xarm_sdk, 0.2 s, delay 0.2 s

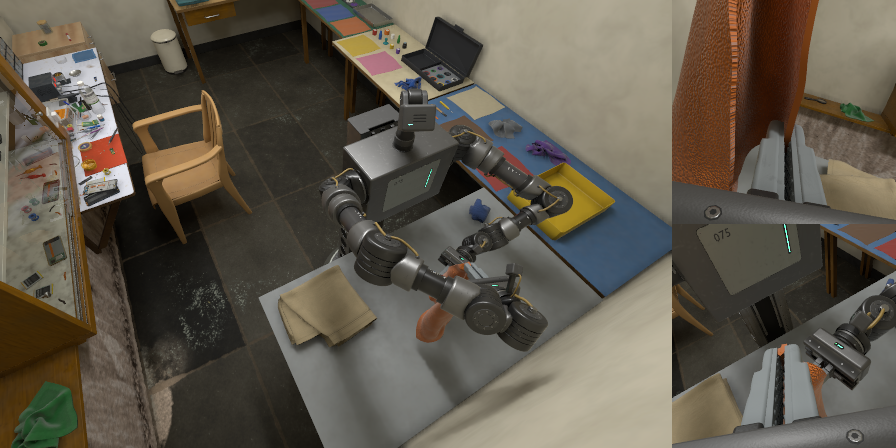R 498 -106 1286, -80 33 -50, 38 92 0, 4. L 444 -97 1088, 22 -97 0, -97 -22 0, 3. Base. Camera 653 -599 2038, -49 28 -83, 49 87 1
right.set_servo_cartesian([498.5, -106.2, 1286.4, -179.6, -60.2, 157.3])
right.set_gripper_position(30)
left.set_servo_cartesian([444.1, -96.6, 1088.0, 53.5, -89.9, 49.4])
left.set_gripper_position(22)
base.move(0.0, 0.0, 0.0)

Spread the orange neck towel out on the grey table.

right.set_servo_cartesian([500.6, -106.3, 1285.9, -180.5, -59.7, 151.7])
right.set_gripper_position(0)
left.set_servo_cartesian([447.9, -80.4, 1089.5, 186.6, -85.6, -84.2])
left.set_gripper_position(4)
